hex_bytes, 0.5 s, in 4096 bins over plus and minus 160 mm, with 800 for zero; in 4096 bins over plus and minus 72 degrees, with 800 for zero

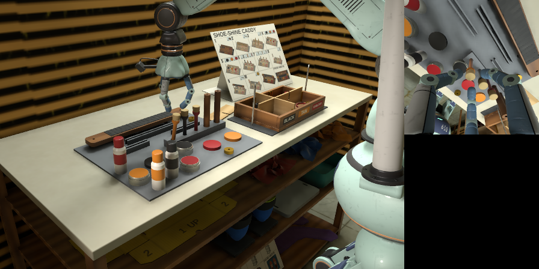R -79 383 1022, 0 100 0, 39 0 92, 38, tips 0 -27 146, 23 14 147, -24 14 147. Base. Camera 527, 1 43 91, 100 -2 0

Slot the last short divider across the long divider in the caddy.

8057E8835800800800BAD800800800800800800800800800800800800
